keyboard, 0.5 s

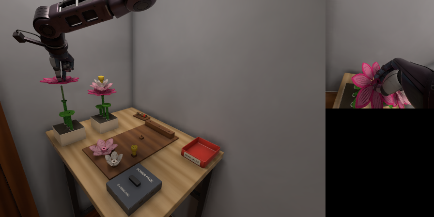R -367 146 580, -5 100 -2, -29 0 96, 10, tips 12 27 104, 21 49 106, 5 50 105, -8 35 48, -18 35 43. Base. Camera 402, 3 38 92, 100 -7 0

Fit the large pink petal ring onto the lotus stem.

> a2 f12 s2 x10
